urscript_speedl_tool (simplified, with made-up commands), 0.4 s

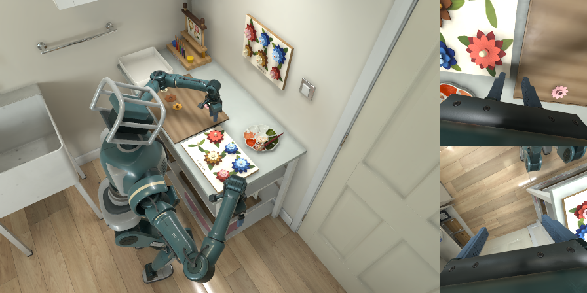R 75 1153 581, -1 100 0, -40 -1 92, 110. L -13 1237 1186, 0 100 -1, -46 1 89, 34. Base. Camera 1335, 2 78 62, 100 -2 0

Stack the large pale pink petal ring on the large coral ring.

right: speedl(in_tool([0.000, 0.000, 0.000, 0.00, 0.00, 0.00]), a=5)
right: rq_move(0)
left: speedl(in_tool([-0.068, 0.210, 0.023, -0.02, 0.00, 0.02]), a=5)
left: rq_move(176)
set_base([0.000, 0.000, 0.000])
